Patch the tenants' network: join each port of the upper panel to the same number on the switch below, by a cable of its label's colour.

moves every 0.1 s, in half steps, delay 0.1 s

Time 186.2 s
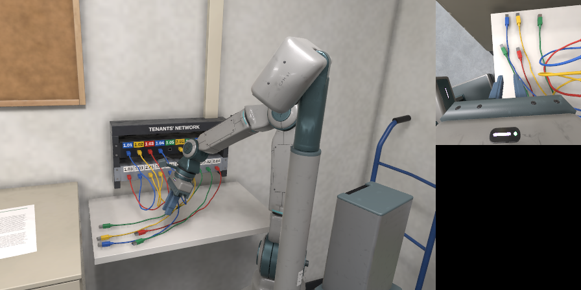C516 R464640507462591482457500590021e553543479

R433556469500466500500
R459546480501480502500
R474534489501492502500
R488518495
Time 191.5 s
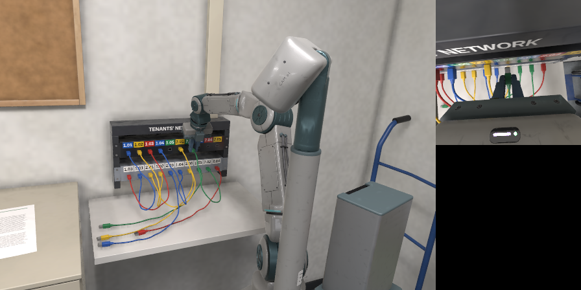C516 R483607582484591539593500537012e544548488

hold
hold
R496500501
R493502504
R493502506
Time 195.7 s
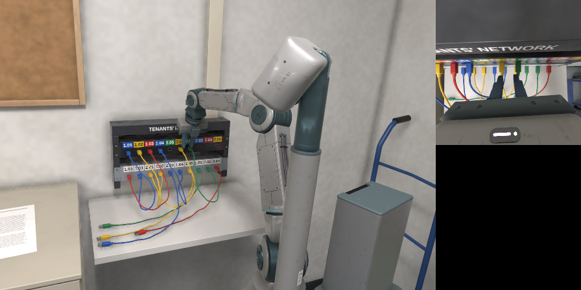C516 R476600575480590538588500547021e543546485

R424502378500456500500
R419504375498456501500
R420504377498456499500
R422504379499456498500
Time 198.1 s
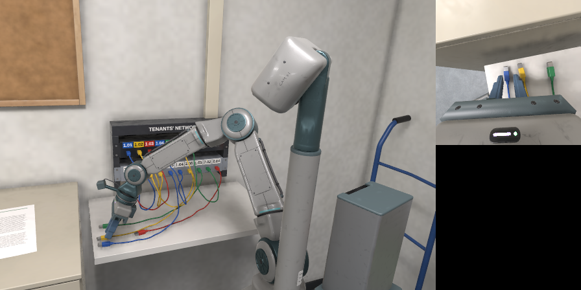C516 R422654493460591489472500596021e522558496

R495534491500496500500
R495540491500496500500e485522519
R499532496e490518515
R500520500e494510508
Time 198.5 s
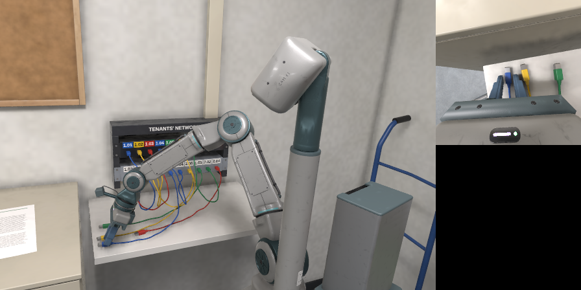C516 R421660491460591488470500595021e520561498

R500506500500500500478e496502501
Re498500501
hold
hold
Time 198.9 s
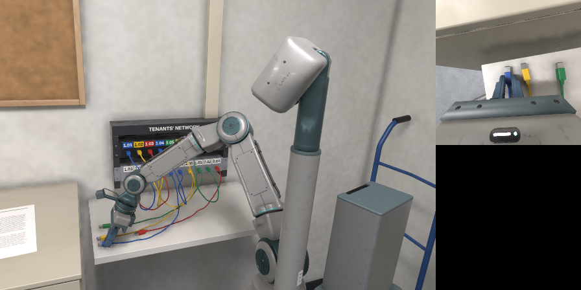C516 R421661491460591488470500595012e519562499

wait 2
R503482503
R507460509498502501500
R513426515500512500500
R518400520500522500500
R521380521500532500500
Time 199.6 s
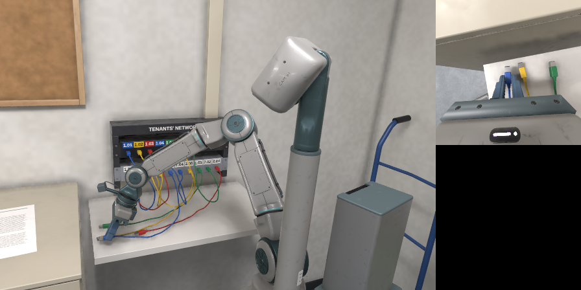C516 R422653493459591489474500596012e523558497

R524374526500538500500
R528372532500540500500
R534378538499540498500
R547394557500540500500
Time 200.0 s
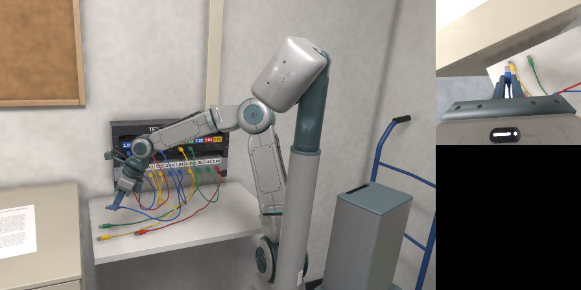C516 R427628498457591500499500600012e534546482

R565416575500540500500
R580446592500540500500
R587470600499540498500
R588484604499540498500
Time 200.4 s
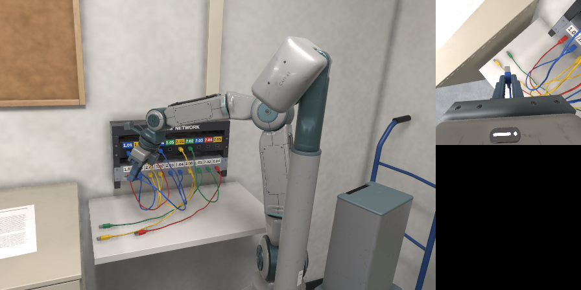C516 R440609513459590512528500596012e542540468

R590486605500540500500
R592486605500540500500
R592486605500540500500
R590488605502542499500e517504516
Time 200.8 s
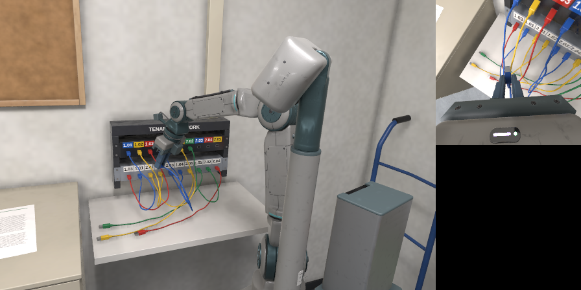C516 R459606534464591522554501584012e546539465

R590488605502542499500
R592486605500540500500
R590486604500540500500
R582494606499540498500
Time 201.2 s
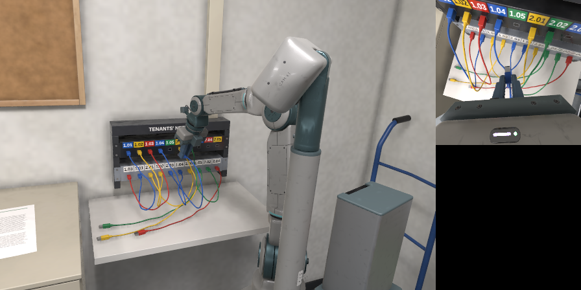C516 R478603556472590532576501565012e549540469

R569500603501536498500
R543512592502530499500
R519520576502524499500
R501522554500514500500
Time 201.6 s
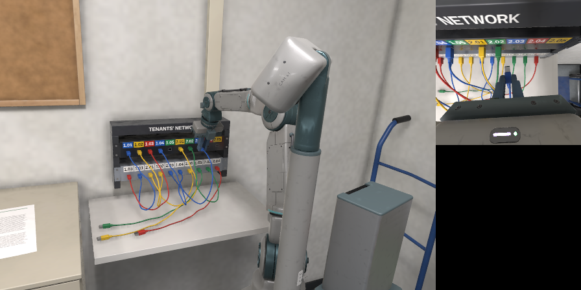C516 R493603576482591538590500543013e550544480

R495516533500506500500
R496508514
hold
hold
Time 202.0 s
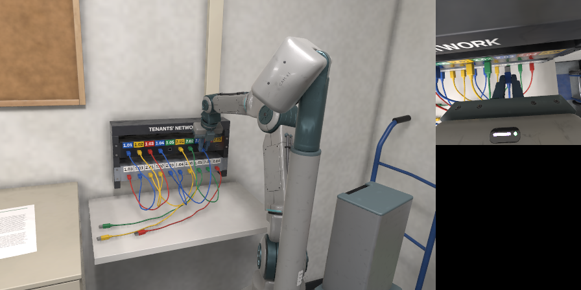C516 R493607585484591539593500537013e548547487

hold
hold
R496500507
R492500515
R491502519
